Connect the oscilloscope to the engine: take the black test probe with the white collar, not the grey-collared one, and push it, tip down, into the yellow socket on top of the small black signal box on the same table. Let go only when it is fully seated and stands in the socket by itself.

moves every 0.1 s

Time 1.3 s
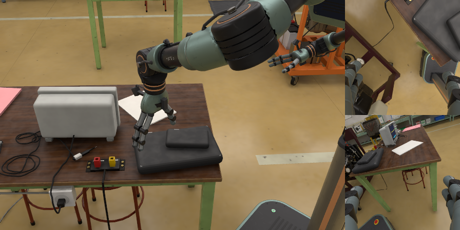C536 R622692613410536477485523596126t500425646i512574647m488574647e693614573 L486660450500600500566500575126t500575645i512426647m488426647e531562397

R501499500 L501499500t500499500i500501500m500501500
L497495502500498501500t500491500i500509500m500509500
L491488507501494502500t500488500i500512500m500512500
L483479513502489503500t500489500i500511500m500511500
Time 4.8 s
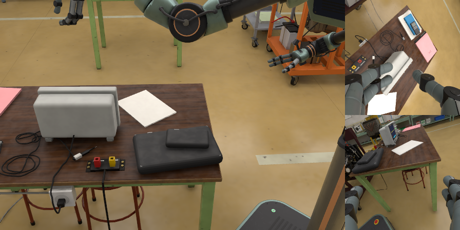C536 R622692613410536477485523596126t500425646i512574647m488574647e693614573 L417590501447584514442453567031t500525646i512476646m488476646e510580462

hold
hold
L502499499
hold
R501500499
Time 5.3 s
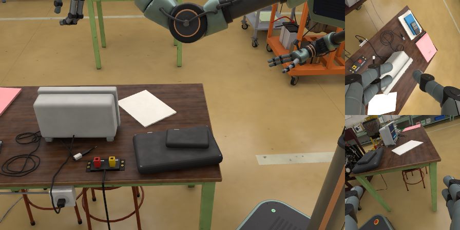C536 R622692613410536477485523596126t500425646i512574647m488574647e693614573 L417589500447584514442453567031t500525646i512476646m488476646e510581462

R501501499 L501501499
R501504499e499505500 L501504499e500505501
R500508499e500510500 L501508499e500509502
R501511499e500513500 L501510499e500512502
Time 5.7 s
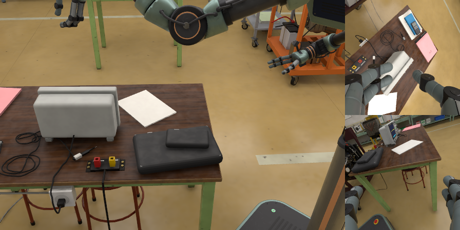C536 R622694613410536477485523596126t500425646i512574647m488574647e693616573 L417592500447584514442453567031t500525646i512476646m488476646e510583462

R501513500e500515501 L501513500e500514502
R501517500e500518501 L501517500e500518502
R500521500e499522501 L501520499e500521501
R500523499e497523501 L501522499e500522501
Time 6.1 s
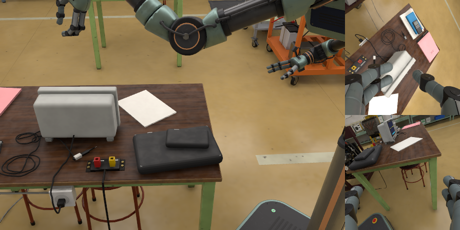C536 R622702613410536477485523596126t500425646i512574647m488574647e693624573 L417599500447584514442453567031t500525646i512476646m488476646e510590462

R501525499e494524502 L501525499e501524500
R501525499e494523502 L501525499e501523500
R501522500e497522501 L501522499e500522501
R500520500e498521501 L501520499e500521501
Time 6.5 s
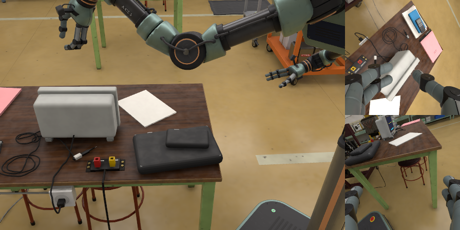C536 R622712613410536477485523596126t500425646i512574647m488574647e691634574 L417610500447584514442453567031t500525646i512476646m488476646e510600461

R501521499e498521501 L502520499e500521501
R501520499e500521500 L502519499e500521501
R501519499e501521500 L501518499e500520502
R501521500e499522500 L501520499e500521502
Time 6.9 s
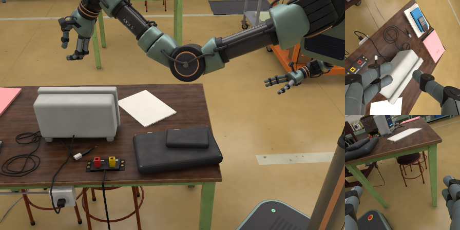C536 R622721613410536477485523596126t500425646i512574647m488574647e691643574 L417619500447584514442453567031t500525646i512476646m488476646e510609461

R500521500e498522501 L501521500e500521501
R500520500e499522500 L501521500e500521501
R500519499e501521500 L501519499e500520501
R501520499e499521500 L501519499e500520501
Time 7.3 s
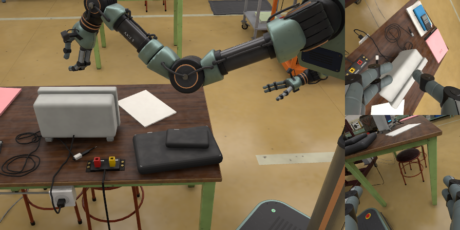C536 R622730613410536477485523596126t500425646i512574647m488574647e691652574 L417628500447584514442453567031t500525646i512476646m488476646e510618461

R501521499e498522501 L501520499e500521501
R501520500e499521501 L501520499e500521501
R501519500e500521500 L501519499e500520501
R501519500e500521500 L501519499e500520501
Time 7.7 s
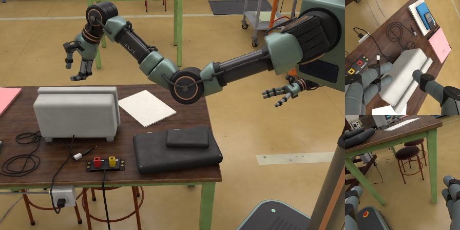C536 R622739613410536477485523596126t500425646i512574647m488574647e691661574 L417637500447584514442453567031t500525646i512476646m488476646e510627461

R500519499e500521500 L501519499e500520501
R500519499e500520500 L501518499e500520501
R501521499e498521501 L501520499e500521501
R501521500e498521501 L501520500e500521501
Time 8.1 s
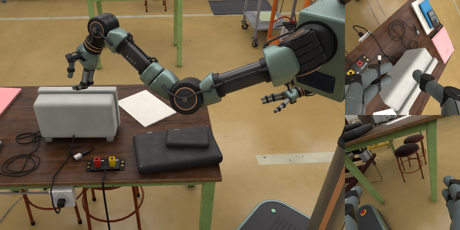C536 R622748613410536477485523596126t500425646i512574647m488574647e691669574 L417645500447584514442453567031t500525646i512476646m488476646e510636461

R500520500e499522500 L501520500e500521501
R500518500e501520500 L501518500e500520501
R501521499e499521500 L501520499e500521501
R501520499e499521500 L501520499e500521501
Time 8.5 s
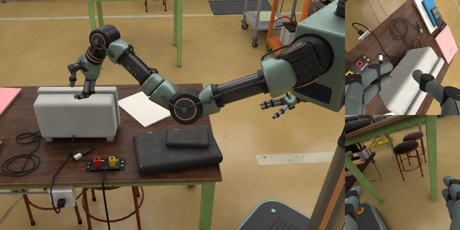C536 R622757613410536477485523596126t500425646i512574647m488574647e691678574 L417654500447584514442453567031t500525646i512476646m488476646e510645461

R500520499e498521501 L501520499e500521501
R501519500e500521500 L501519499e500520501
R501520500e500522500 L501520499e500521501
R501520500e500521500 L501519499e500521501
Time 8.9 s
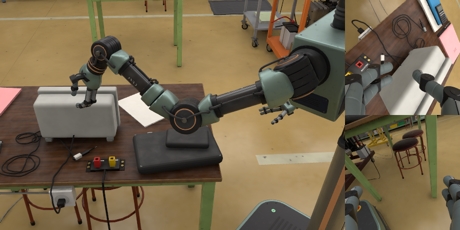C536 R622766613410536477485523596126t500425646i512574647m488574647e691687574 L417663500447584514442453567031t500525646i512476646m488476646e510654461

R500521499e498522501 L501521499e500522501
R500521499e499522500 L501520500e500521501
R500520500e499521500 L501520500e500521501
R501519500e500521500 L501519499e500520501
